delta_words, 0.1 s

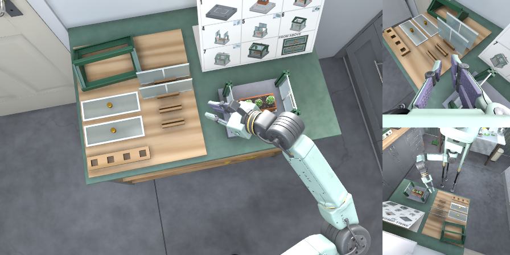R 73 863 242, -64 67 38, 51 0 86, 20. Base. Camera 1035, 1 98 22, 100 -1 0

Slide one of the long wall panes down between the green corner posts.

R left 12 down 3 near 9 ccw 9
